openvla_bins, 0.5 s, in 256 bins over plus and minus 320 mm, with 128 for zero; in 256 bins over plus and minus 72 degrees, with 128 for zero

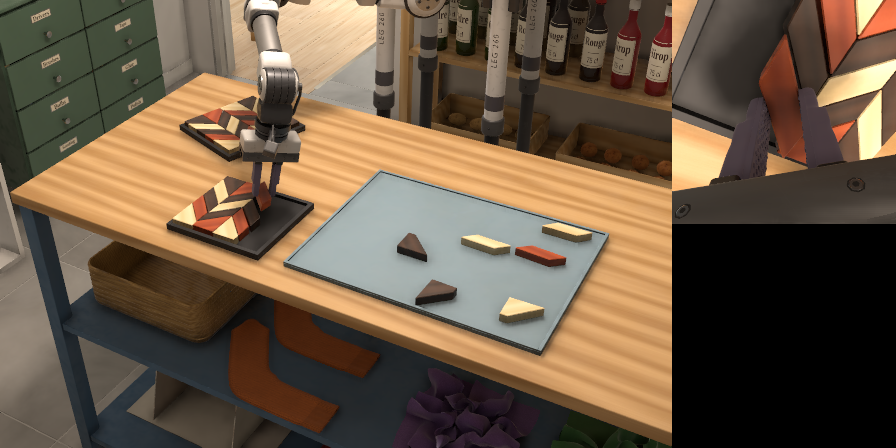R -143 -70 1786, -16 84 51, -95 0 -30, 23. Base. Camera 1009, -2 -82 -56

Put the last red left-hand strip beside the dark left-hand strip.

128 130 130 128 128 128 30 128 128 128
